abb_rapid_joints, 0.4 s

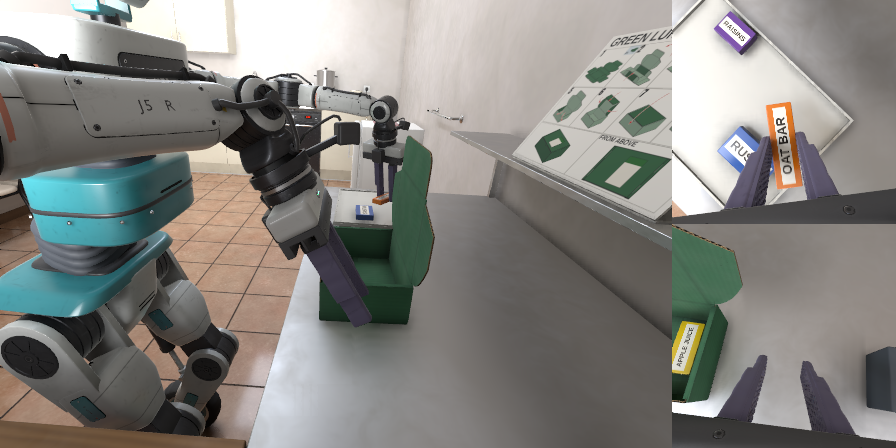R joints 90 63 -92 124 62 -74 63, 503 -255 140, 50 1 -86, 2 -100 0, 44. L joints 88 43 -93 69 78 -82 79, 603 370 86, 14 17 -98, 78 -62 0, 31. Torso joints 329. Camera 479 -612 398, -2 92 -39, 100 5 5
T_ROB_R: MoveAbsJ [90.1,63.0,-92.3,123.6,62.0,-73.6,63.4], vmax, fine, tool0;
T_ROB_R: g_MoveTo 44.2;
T_ROB_L: MoveAbsJ [88.1,43.2,-93.4,69.0,78.0,-82.2,78.8], vmax, fine, tool0;
T_ROB_L: g_MoveTo 31.1;
Set_torso [329.4];

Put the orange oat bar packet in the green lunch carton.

T_ROB_R: MoveAbsJ [90.0,63.0,-92.3,123.5,61.9,-73.5,63.5], vmax, fine, tool0;
T_ROB_L: MoveAbsJ [90.9,46.4,-93.1,85.7,79.3,-84.4,74.9], vmax, fine, tool0;
T_ROB_L: g_MoveTo 23.2;
Set_torso [330.5];
